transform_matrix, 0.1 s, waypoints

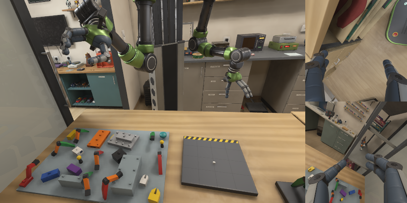R 402 -556 1248, 80 -55 -24, -32 -73 60, 45, tips 0 -32 145, 12 30 147, -12 30 147. L 330 221 868, 42 0 -91, -91 0 -42, 126, tips 0 75 145, 12 -74 147, -12 -74 147. Base. Camera 841 -559 1312, -80 35 -48, 44 89 -8
right matrix: 0.507 -0.318 0.802 0.402 0.405 -0.733 -0.546 -0.556 0.761 0.601 -0.243 1.248; gripper: 0.045; thumb: 0.000 -0.032 0.145; index: 0.012 0.030 0.147; middle: -0.012 0.030 0.147
left matrix: 0.002 -0.908 0.419 0.330 -1.000 -0.002 0.000 0.221 0.000 -0.419 -0.908 0.868; gripper: 0.126; thumb: 0.000 0.075 0.145; index: 0.012 -0.074 0.147; middle: -0.012 -0.074 0.147
base: 0.000 0.000 0.000

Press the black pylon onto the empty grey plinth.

right matrix: 0.544 0.007 0.839 0.404 0.754 -0.443 -0.485 -0.551 0.368 0.897 -0.246 1.248; gripper: 0.047; thumb: 0.000 -0.033 0.145; index: 0.012 0.031 0.147; middle: -0.012 0.031 0.147
left matrix: 0.002 -0.908 0.418 0.331 -1.000 -0.002 0.000 0.220 0.001 -0.418 -0.908 0.869
base: 0.000 0.000 0.001
